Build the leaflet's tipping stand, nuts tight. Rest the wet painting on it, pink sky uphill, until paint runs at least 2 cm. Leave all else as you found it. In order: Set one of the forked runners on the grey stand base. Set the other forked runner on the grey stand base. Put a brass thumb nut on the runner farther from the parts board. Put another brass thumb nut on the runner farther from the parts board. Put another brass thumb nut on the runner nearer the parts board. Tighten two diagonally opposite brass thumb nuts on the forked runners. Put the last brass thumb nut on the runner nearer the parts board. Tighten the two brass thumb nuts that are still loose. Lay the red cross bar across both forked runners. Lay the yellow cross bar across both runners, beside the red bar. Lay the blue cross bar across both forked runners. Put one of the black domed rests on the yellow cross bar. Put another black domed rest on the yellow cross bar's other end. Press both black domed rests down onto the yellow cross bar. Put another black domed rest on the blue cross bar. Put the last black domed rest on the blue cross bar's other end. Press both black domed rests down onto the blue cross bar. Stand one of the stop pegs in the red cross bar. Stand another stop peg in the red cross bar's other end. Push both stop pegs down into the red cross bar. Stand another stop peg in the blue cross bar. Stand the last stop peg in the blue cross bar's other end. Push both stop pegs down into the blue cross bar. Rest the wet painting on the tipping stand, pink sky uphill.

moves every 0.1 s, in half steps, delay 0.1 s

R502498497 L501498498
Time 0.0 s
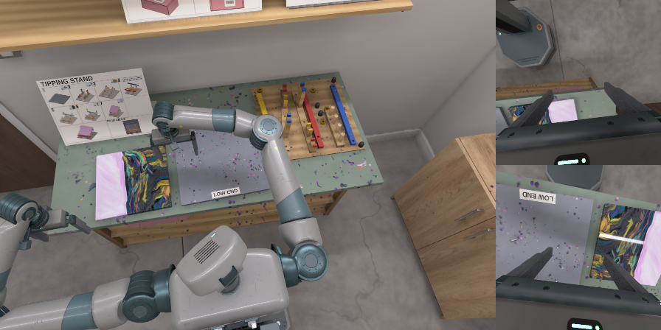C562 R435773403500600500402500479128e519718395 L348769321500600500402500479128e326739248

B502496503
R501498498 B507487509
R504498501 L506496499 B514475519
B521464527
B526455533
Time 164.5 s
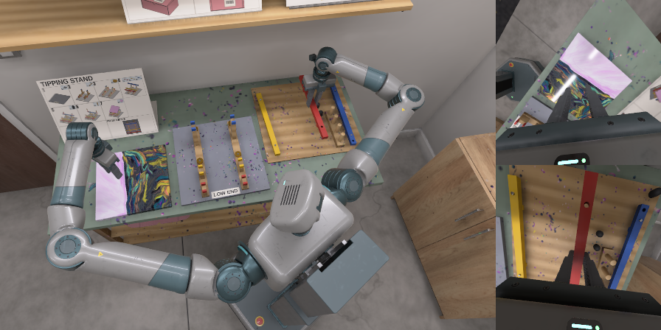C562 R576778476500600500597500523023e652727438 L379764378500600500414500551037e389706294

R416432415500462500500
R410444408500458500500
R406458402500456500500e431436530
R403466400497454500500e424432530
R401476399497454500500e414432530
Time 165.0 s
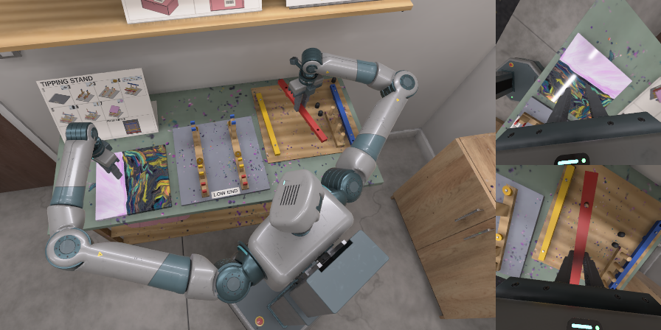C562 R557765458501600501587499550023e641715444 L379764378500600500414500551037e389706294

R400480398497454500500e406436531
R398486396499454502500e397440529
R398490396499454502500e389442526
R398494396499454502500e380444521
R398498396499454502500e373446518
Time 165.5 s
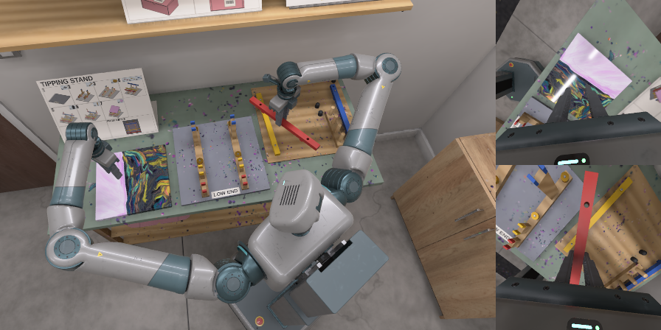C562 R536762437501600501565499576023e621701450 L379764378500600500414500551037e389706294

R398500396499454502500e363452514
R398502396497454500500e357458509
R400506398497454500500e355464502
R398508399496452502500e354470493
R398512399498454503500
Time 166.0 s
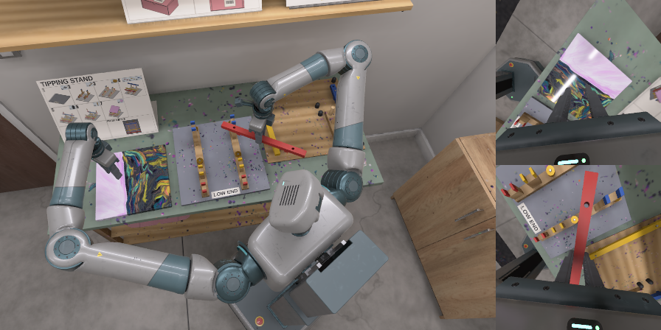C562 R514763415501600501536499593023e592690452 L378764378500600500414500551037e389706294

R398516399498454503500
R400524398499454502500
R400532400499454502500
R403542403499456502500e350516465
R410552408499458502500e358526461
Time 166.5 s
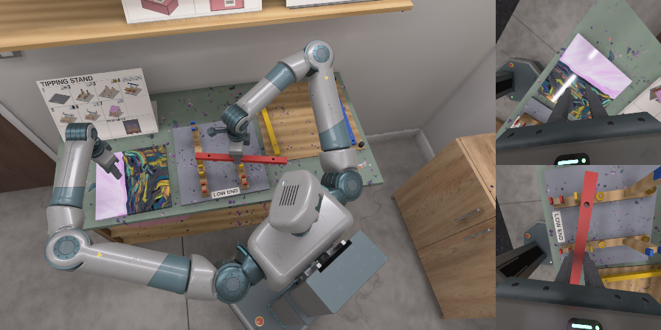C562 R492768395501600501502499600023e560686448 L378764378500600500414500551037e389706294

R423566420499464502500e376536465
R437574434498470503500
R459568458498480503500
R480554477
hold
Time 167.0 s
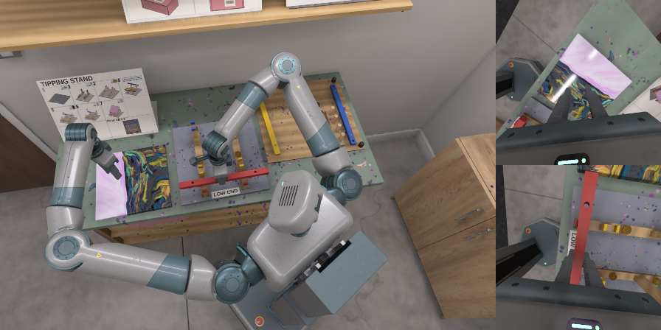C562 R478782380501600500479500598023e534693441 L378764378500600500414500551037e389706294

R500512497
R501502498
hold
L503498500
hold
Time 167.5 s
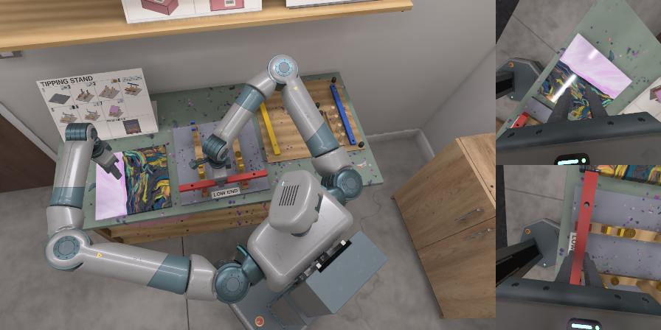C562 R477784380500600500479500598023e532696441 L378764378500600500414500551037e389706294

hold
R504498501
R506498502
R506498502
hold
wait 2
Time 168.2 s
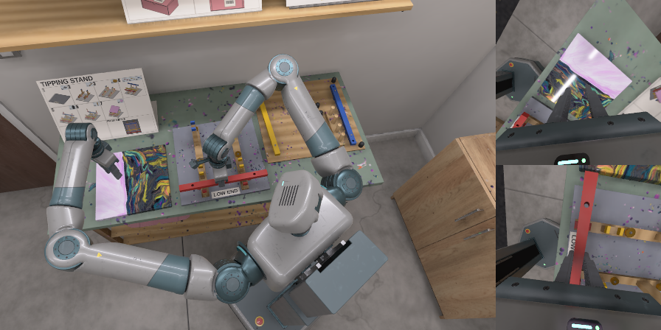C562 R478785380500600500479500598023e533696441 L378764378500600500414500551037e389706294

R503506500
R504512501
R504518501
R503516500
R503512500
R504506501
